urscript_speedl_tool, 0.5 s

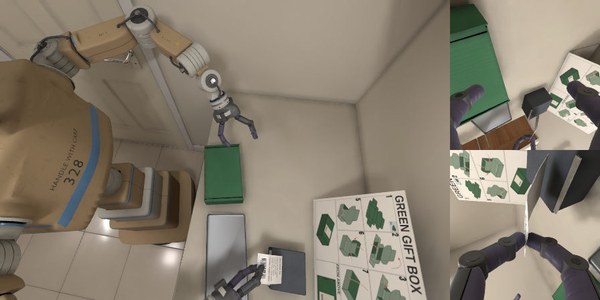R 69 673 -72, 78 36 51, -46 88 7, 0, tips 0 -6 146, 0 7 147. L 31 657 336, 43 76 -48, 88 -47 4, 92, tips 0 55 146, 0 -54 147. Base. Camera 1670, -4 91 41, 100 4 0

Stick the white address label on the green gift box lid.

speedl(in_tool([-0.067, 0.007, 0.005, -0.03, -0.02, -0.01]), a=5) # right
rq_move(255) # right
set_thumb([0.000, 0.000, 0.000]) # right
set_index([0.000, 0.000, 0.000]) # right
speedl(in_tool([-0.001, 0.000, 0.000, 0.00, 0.00, 0.00]), a=5) # left
rq_move(68) # left
set_thumb([0.000, 0.000, 0.000]) # left
set_index([0.000, 0.000, 0.000]) # left
set_base([0.000, 0.000, 0.000])
